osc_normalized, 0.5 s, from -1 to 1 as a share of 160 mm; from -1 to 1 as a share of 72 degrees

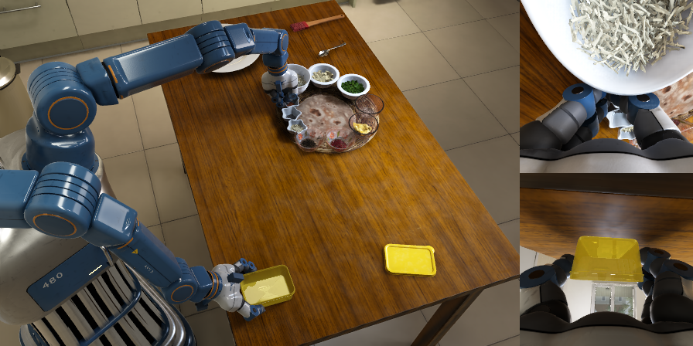R 465 272 785, 34 63 -69, -88 47 0, 70, tips 0 -46 116, 15 46 117, -15 47 118. L 83 792 792, 13 11 -98, 75 64 17, 0, tips 0 10 115, 16 -5 118, -16 -5 118. Camera 814 -62 1851, -43 44 -79, 71 70 1

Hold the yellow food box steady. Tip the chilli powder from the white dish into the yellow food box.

[0.001, 0.001, -0.003, 0.000, 0.000, 0.000, 0.04, 0.000, 0.000, 0.000, 0.000, 0.000, 0.000, 0.000, 0.000, 0.000, 0.008, -0.003, 0.020, 0.000, 0.000, 0.000, 1.00, 0.000, -0.026, -0.007, -0.004, 0.029, -0.023, 0.005, 0.019, -0.013]
